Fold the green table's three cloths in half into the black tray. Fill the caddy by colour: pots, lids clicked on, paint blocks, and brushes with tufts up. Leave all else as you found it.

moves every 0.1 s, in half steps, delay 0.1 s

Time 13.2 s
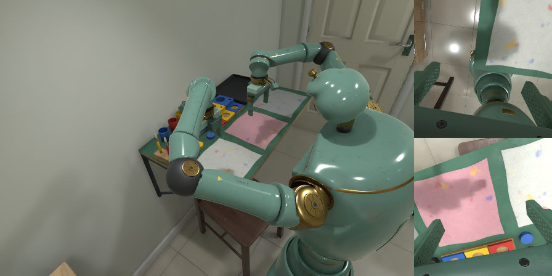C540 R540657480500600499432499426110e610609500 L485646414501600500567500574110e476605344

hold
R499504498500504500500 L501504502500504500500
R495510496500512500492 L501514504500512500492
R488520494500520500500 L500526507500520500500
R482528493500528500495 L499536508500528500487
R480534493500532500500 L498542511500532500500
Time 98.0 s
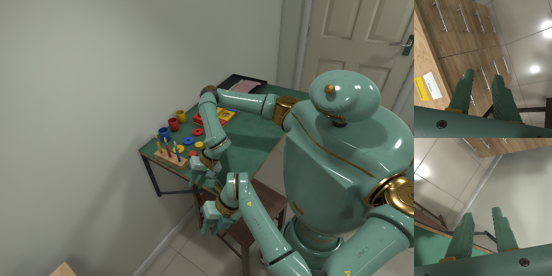C540 R466681397452587487416450479029e489631476 L480682348452587487584550523025e543653296

R491472544490524503500
R488464554487530502500
R486462558487532502500
R486464561487532502504
R486466561486532501500
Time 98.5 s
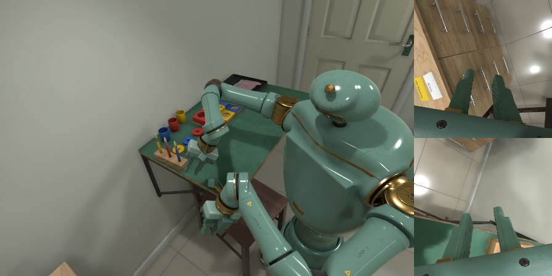C540 R463672411447584490415447507034e495630489 L480682348452587487584550523025e543653296

R485470559484534502503
R486474558487534502500
R486476558487532502500
R486478558487532502500
R486484558487532502505
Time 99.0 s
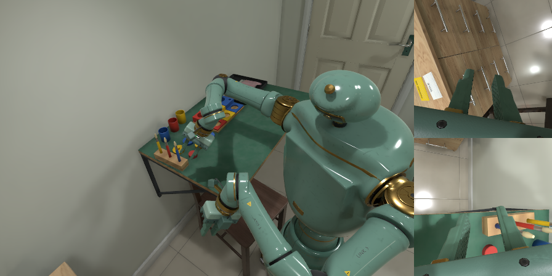C540 R459665427443582496424449540037e503631500 L480682348452587487584550523025e543653296

R486490558487532502500
R489494558486534501503
R492494559484534502500
R492496559485532504504
R493496560487532502500
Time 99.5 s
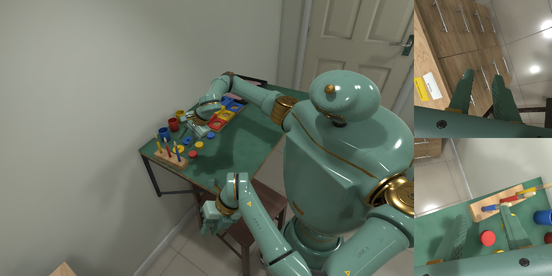C540 R456663442441581502439455566049e510634507 L480682348452587487584550523025e543653296

R493496560487532502503
R495496559487532502500
R495498559487532502503
R492498559487534502500
R488498557487534502503
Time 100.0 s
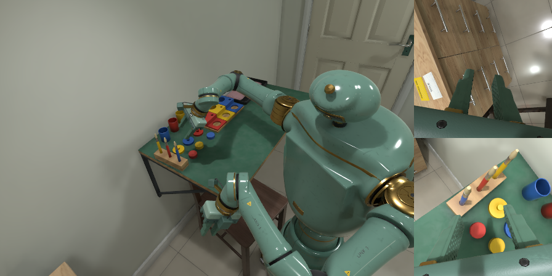C540 R455663458441580509464464586055e519637514 L480682348452587487584550523025e543653296

R486498554486532501500
R484498552486532501503
R479498551485532504500
R472500549485532504500
R466506548487532502500
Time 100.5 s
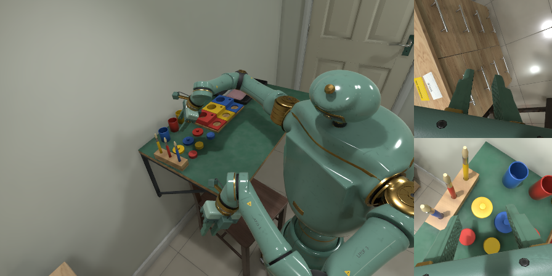C540 R449663474443581516496478597061e525638518 L480681348452587487584550523025e543653296

R462514549487532502503
R456524551487532502500
R453532554487532502500
R453538554485532504500
R452540552485532504503
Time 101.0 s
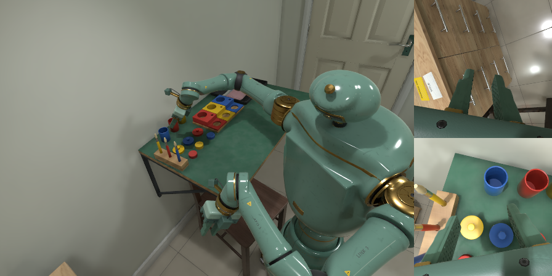C540 R438669487448582522523489597064e524639518 L480681348452587487584550523025e543653296

R455540547485532504500
R459538542487530502500
R463536533491520502500
R465532527
R467530520
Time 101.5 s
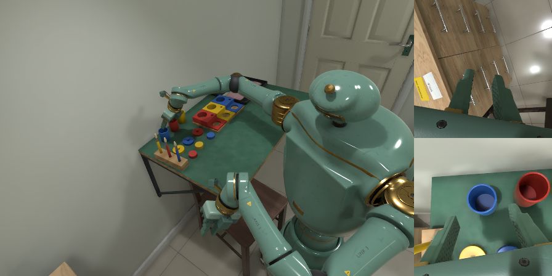C540 R426680500452584525546500589067e519640514 L480682348452587487584550523025e543653296

R467530515e482498489
R468528511
R473522508
R482518503
R488512501
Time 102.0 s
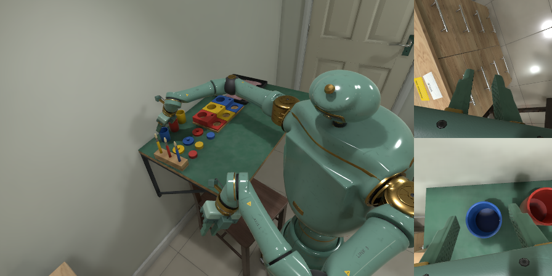C540 R418688503452584525546500589067e514641511 L480682348452587487584550523025e543653296

R494506499
R499500498
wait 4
R500498500
R499498498
hold
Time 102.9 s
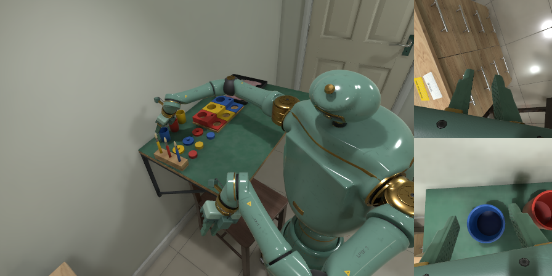C540 R417688503452584525546500589067e513641510 L480682348452587487584550523025e543653296

hold
hold
R503504500
R504508502500500500503
R506514501
R506520501
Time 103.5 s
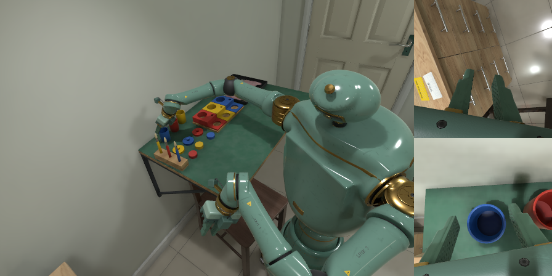C540 R418690503451584525546500589070e513641511 L480682348452587487584550523025e543653296

R503522500500500500496
R501520502
R502520499
R502518499
R502512499
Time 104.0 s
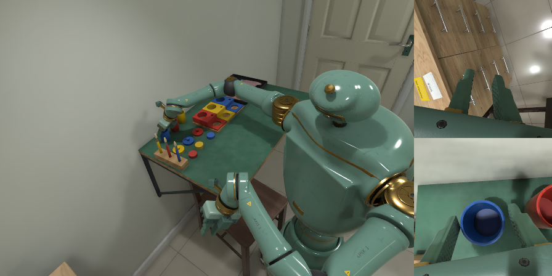C540 R418695503452584525546500589066e513642511 L480682348452587487584550523025e543653296

R501508502
R500504500
hold
hold
R503498500500500500489
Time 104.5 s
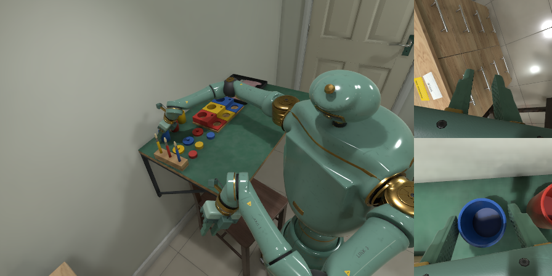C540 R418697503452584525546500589066e513643510 L480682348452587487584550523025e543653296

hold
hold
hold
R500498500500500500460
R500498500500500500460
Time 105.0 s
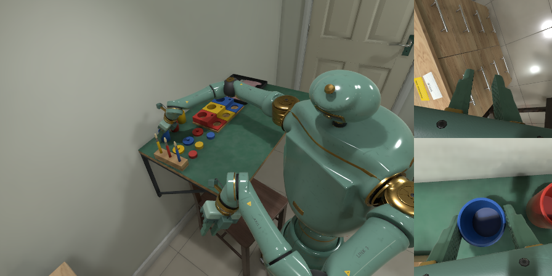C540 R418697503452584525546500589053e513643511 L480682348452587487584550523025e543653296

R500498500500500500490
R502498499500500500490
R502500499500500500490
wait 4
R503490500
R503480500
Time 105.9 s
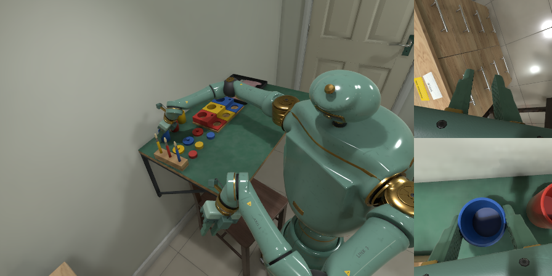C540 R418697503452584525546500589052e513643511 L480682348452587487584550523025e543653296

R506470498
R512464496
R529458495
R548458496
R561464504
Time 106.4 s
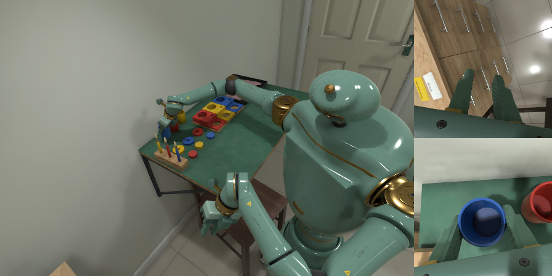C540 R423688502451584525546500589052e518641514 L480682348452587487584550523025e543653296

R568472513
R562480526
R556488538
R558494549
R561494557e570510529
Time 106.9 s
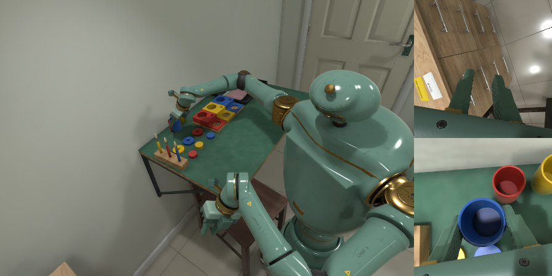C540 R437683507451584525546500589052e531641521 L480682348452587487584550523025e543653296

R566494563
R569496568
R569498571
R567498572e576512510
R565498569
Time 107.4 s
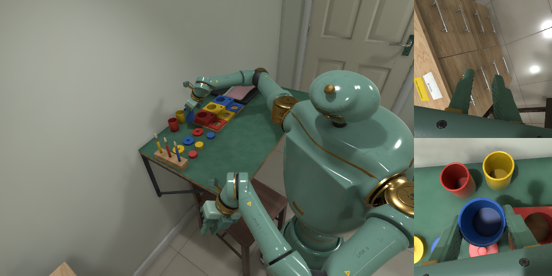C540 R457681526452584525546500589052e556643527 L480681348452587487584550523025e543653296

R562500568
R561500570
R559500571e558510496
R557500572e554512494
R556500573e545510493
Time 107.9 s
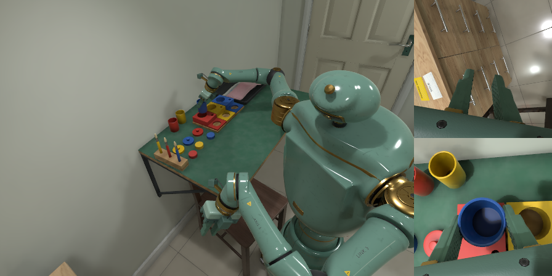C540 R474681545452584525546500589052e573646527 L480681348452587487584550523025e543653296

R556502573
R555502572
R551502567
R548502559
R542504551
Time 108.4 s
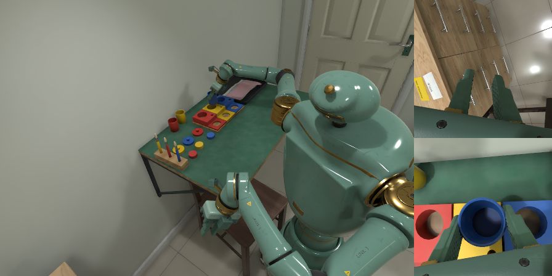C540 R487682562452584525546500589052e581647525 L480681348452587487584550523025e543653296

R537506545e518510494
R529508535e514512495
R525510526e508512497
R519510518e506506498
R511506512
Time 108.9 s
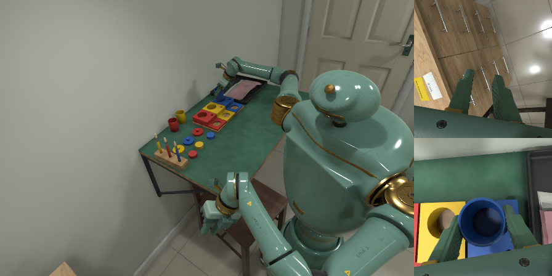C540 R496684573452584525546500589052e585649524 L480682348452587487584550523025e543653296

hold
R501500502
hold
hold
R499500498
R496500498
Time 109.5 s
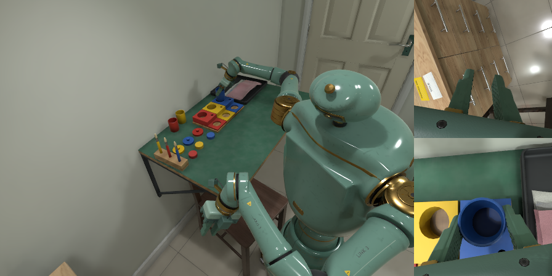C540 R498685575452584525546500589052e585649524 L480682348452587487584550523025e543653296

R496500498
R499502498
R502504499
R502508499
R500510500
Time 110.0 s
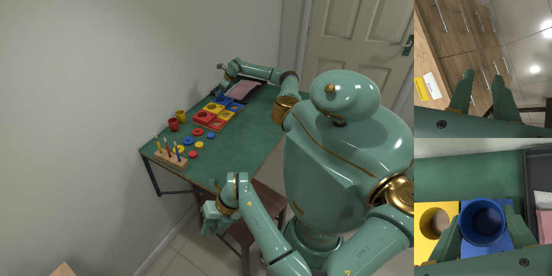C540 R497686574452584525546500589052e585649524 L480681348452587487584550523025e543653296

R500508500
R502504499
hold
hold
hold
R500504500
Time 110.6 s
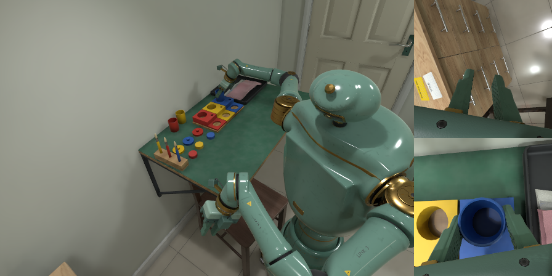C540 R497688574452584525546500589052e585650524 L480681348452587487584550523025e543653296

R500508500
R500514500
R500520500
R501520502
R503516500
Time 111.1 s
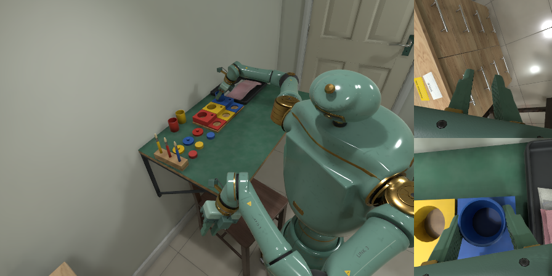C540 R497692575452584525546500589052e585652523 L480682348452587487584550523025e543653296

R502512499
R502508499
R500504500
hold
hold
R500500500498500501515
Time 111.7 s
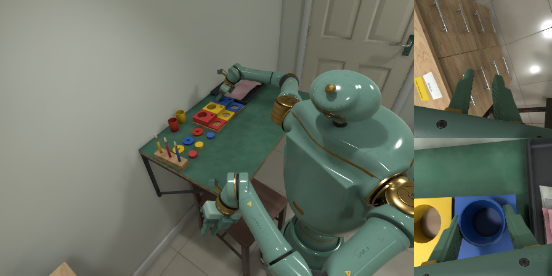C540 R497694574452584526546500589052e585652523 L480681348452587487584550523025e543653296

R500500500498500501513
hold
R502498499
hold
hold
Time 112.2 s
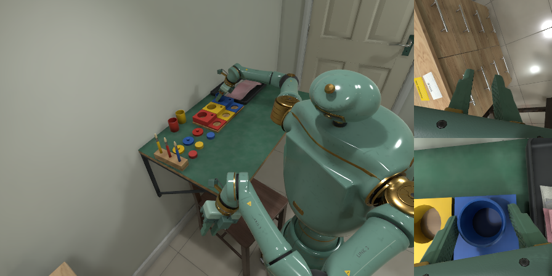C540 R497694574451584525546500589065e586653523 L480682348452587487584550523025e543653296

hold
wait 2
R500486500
R500474500
R502462499e497490502
R502456499
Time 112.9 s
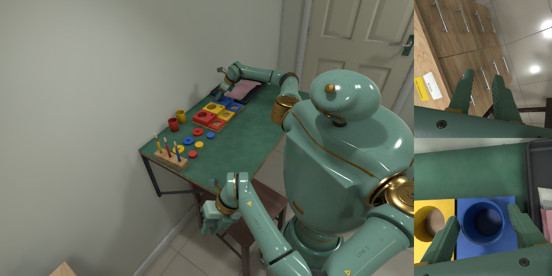C540 R497689574451584525546500589065e585651523 L480682348452587487584550523025e543653296

R499462498
R492472496
R476480488
R455486474
R435488461
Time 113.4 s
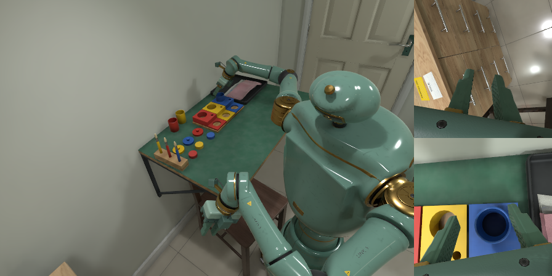C540 R492682571451584525546500589065e582647525 L480681348452587487584550523025e542653296

R425490454e448494512
R421492452e438494512
R420494455e436496508
R423500455
R423502455
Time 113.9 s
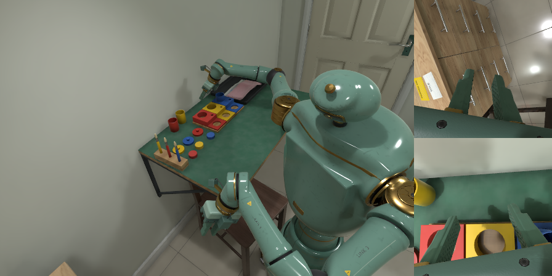C540 R470681559452584525546501589065e566645527 L480682348452587487584550523025e543653296

R423504455
R420508455500500500503
R423510455
R428512459501500502495e433502491
R437512463
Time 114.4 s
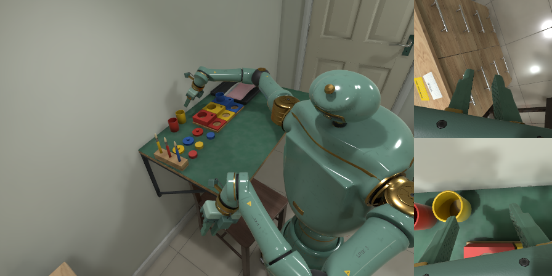C540 R449683548452584525546500589063e547643526 L480682348452587487584550523025e543653296

R445512467
R458516474
R470514480
R482512486500500500500
R490508493
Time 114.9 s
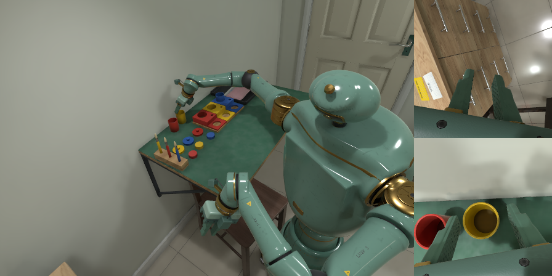C540 R438688541452584525546500589063e537642524 L480682348452587487584550523025e543653296

R495504496
hold
hold
hold
R503504500
R503508500500500500503
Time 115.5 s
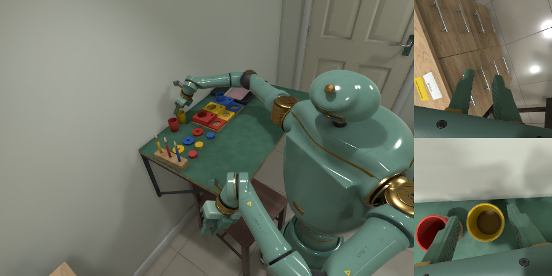C540 R437688541451584525546500589063e536642523 L480682348452587487584550523025e543653296

R500514500
R500520500500500500496
R502522499
R503520500
R503520500
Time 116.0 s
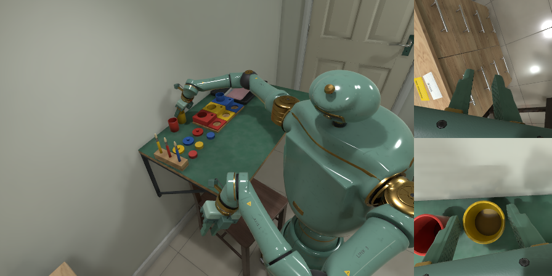C540 R437693541452584525546500589062e536642523 L480682348452587487584550523025e543653296

R500518500
R500512500
R500508500
R503504500
hold
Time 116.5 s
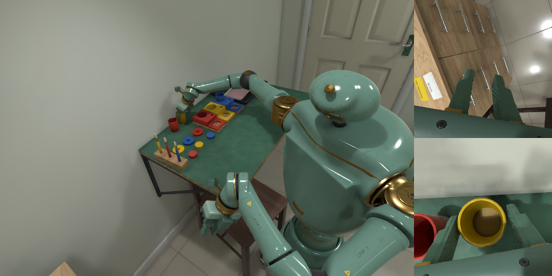C540 R438697541452584525546500589062e536642523 L480682348452587487584550523025e543653296

hold
R500498500500500500492
hold
hold
hold
R500500500500500500460
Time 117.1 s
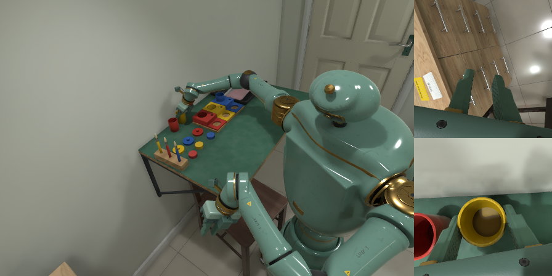C540 R438697541452584525546500589054e536642523 L480682348452587487584550523025e543653296

R500500500500500500460
R500500500500500500490
R502500499500500500490
R502500499500498500490
hold
R500500500500500500500
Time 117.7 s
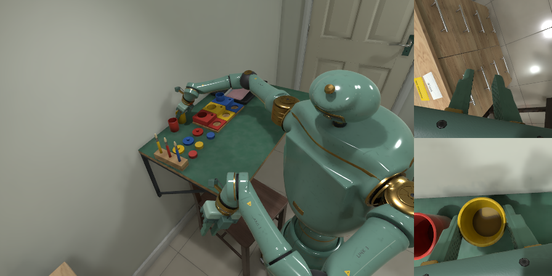C540 R438697541451584525546500589053e536642523 L480682348452587487584550523025e543653296

hold
hold
R501492502
R501482502
R503470500
R507460500
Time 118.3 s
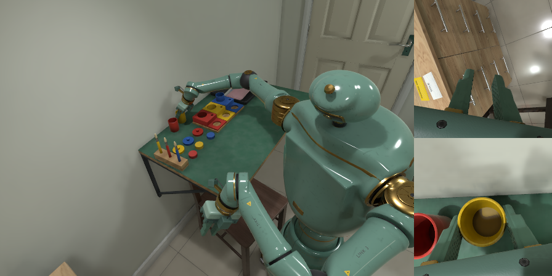C540 R438695541452584525546500589053e536642523 L480682348452587487584550523025e543653296

R518454504
R529452508
R542458516e540506513
R553470517e547510512
R561484521e560510512
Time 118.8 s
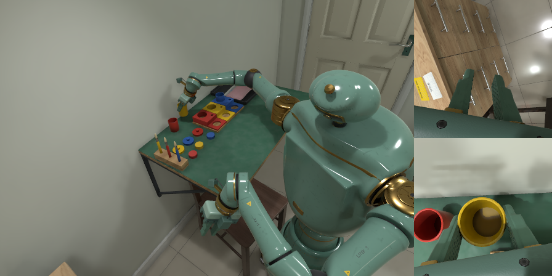C540 R444684543451584525546500589053e543642525 L480682348452587487584550523025e543653296

R568494523
R575498526
R582500525
R582498525e574510501
R577500525e566512498
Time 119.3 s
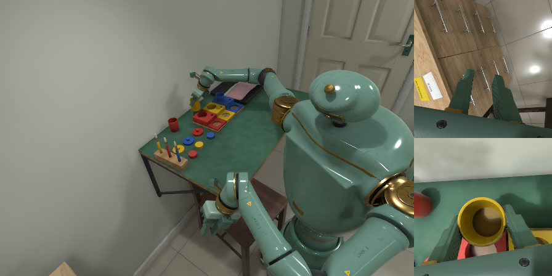C540 R465682550451584525546500589053e565645528 L480682348452587487584550523025e543653296

R565502523
R556502520
R545506516
R535510513
R523510507
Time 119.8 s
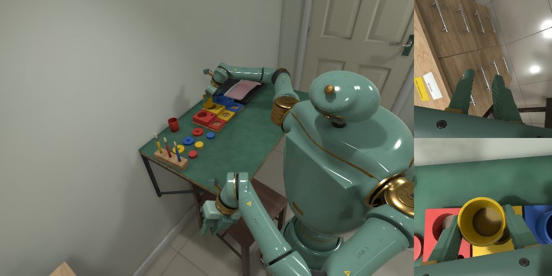C540 R480683555451584525546500589053e578646526 L480681348452587487584550523025e542653296

R514508505
R507506502
R504502502
hold
hold
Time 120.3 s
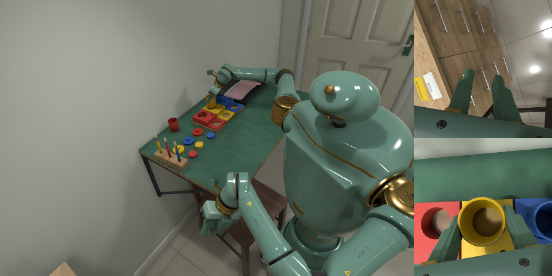C540 R483685556452584525546500589053e580647525 L480682348452587487584550523025e542653296

hold
R499500498
R499502498
R500504497
R502506499
R501508502
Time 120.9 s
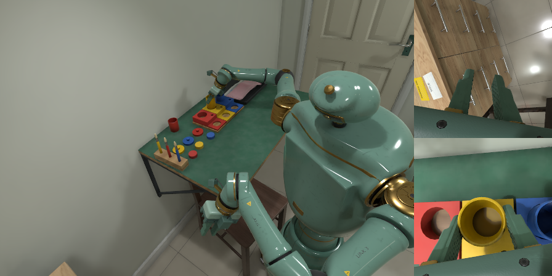C540 R483686556452584525546500589053e580647525 L480682348452587487584550523025e542653296

R500510500e502514499
R502510499e502512499
hold
hold
hold
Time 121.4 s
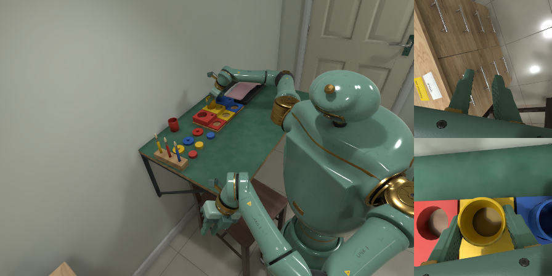C540 R483688556452584525546500589053e580649525 L480682348452587487584550523025e543653296

R500504500
R500508500
R500514500
R500518500
R500516500
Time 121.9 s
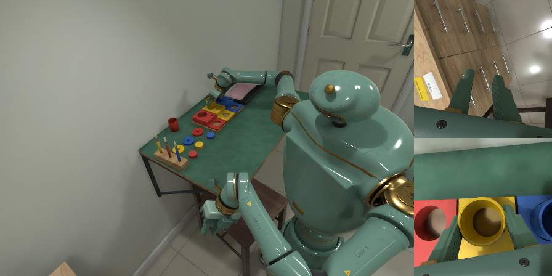C540 R483691556452584525546500589053e580650525 L480682348452587487584550523025e543653296

R502514499
R502512499
R500508500
hold
hold
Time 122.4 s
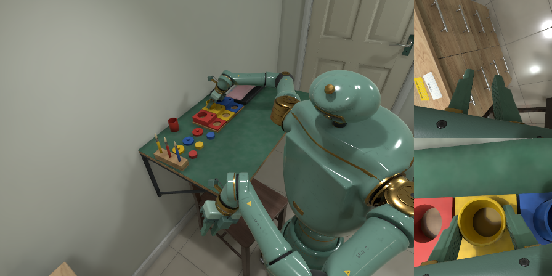C540 R483694556452584525546500589053e580651525 L480681348452587487584550523025e543653296

R502500499
hold
R502498499500500500515
R500498500500500500507
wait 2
R502498499500500500505
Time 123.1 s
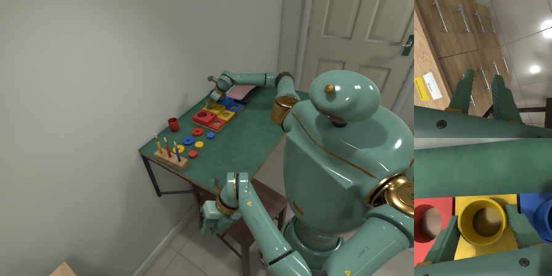C540 R483694556452584525546500589060e580651525 L480682348452587487584550523025e543653296

hold
R501500502
R501500502
hold
hold
R502488499
